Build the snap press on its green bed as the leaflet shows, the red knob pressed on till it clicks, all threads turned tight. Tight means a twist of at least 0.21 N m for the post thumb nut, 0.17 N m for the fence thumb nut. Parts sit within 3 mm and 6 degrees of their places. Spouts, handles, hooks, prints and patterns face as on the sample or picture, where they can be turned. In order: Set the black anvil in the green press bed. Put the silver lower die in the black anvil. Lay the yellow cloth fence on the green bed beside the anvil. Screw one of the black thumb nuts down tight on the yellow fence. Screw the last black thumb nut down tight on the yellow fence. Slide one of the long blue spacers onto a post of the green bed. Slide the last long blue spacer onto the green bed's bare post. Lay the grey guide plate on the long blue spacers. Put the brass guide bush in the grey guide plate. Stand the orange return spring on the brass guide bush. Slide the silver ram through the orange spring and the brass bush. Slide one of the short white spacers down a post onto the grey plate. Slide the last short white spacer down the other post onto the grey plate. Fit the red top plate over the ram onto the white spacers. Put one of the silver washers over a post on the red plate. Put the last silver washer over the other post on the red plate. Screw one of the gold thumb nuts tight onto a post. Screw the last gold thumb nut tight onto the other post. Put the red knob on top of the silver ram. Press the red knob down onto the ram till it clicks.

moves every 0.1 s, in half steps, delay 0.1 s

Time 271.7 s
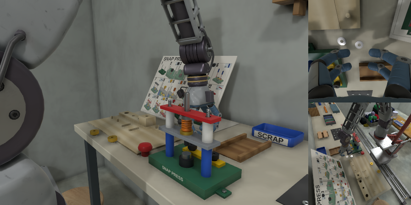C513 R534564407506599492581500558039t519472631i518528631m482527630r482472630e489432361

R500524500t500502499i500497499m500497499
R500536498t500506498i500491497m500491497r500509497
R500538498t500501500i500499500m500499500r500501500
R500532500t500503499i500494498m500495498r500505498
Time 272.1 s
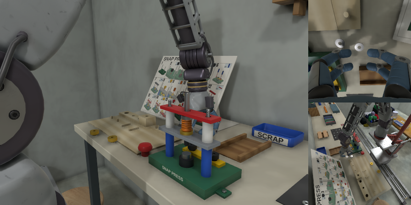C513 R534569406506599492581500558030t519477629i518522629m482522629r482478629e491434363

R500520502t500498501i500503502m500503502r500497502
R500510500
Rt500498501
hold
